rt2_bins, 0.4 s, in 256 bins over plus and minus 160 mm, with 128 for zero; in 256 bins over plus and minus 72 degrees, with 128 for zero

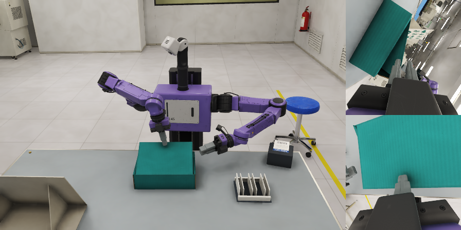R 447 -53 962, 8 22 -97, 10 -97 -21, 0. L 465 134 934, 42 -89 -18, 38 -1 93, 16. Base. Camera 1785 186 1744, -90 -13 -42, -13 99 -3

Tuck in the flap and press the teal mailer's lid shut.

0 122 127 109 128 128 128 255 127 129 128 128 128 128 212 128 128 128
